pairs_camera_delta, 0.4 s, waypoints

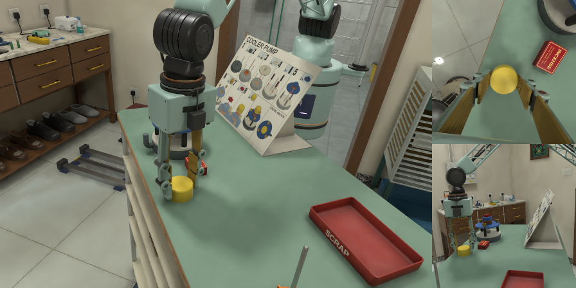R -85 91 746, -8 86 50, 77 -27 58, 62. Camera 499, 8 -86 -50

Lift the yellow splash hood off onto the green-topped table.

position x=+0 y=+1 z=+1 rotation rx=+0.0 ry=+0.2 rz=-0.3 grip=+20
